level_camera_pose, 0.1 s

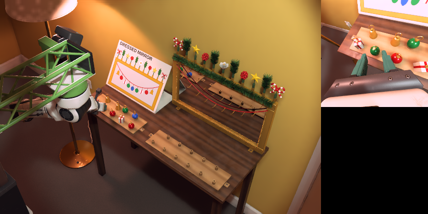R -346 1478 1571, 13 71 70, 98 0 -19, 43. Base. Camera 1545, 0 69 73, 100 0 0
R414869643513571570598500481043 B500500500

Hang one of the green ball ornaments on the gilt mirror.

R414872645513571569598500481052
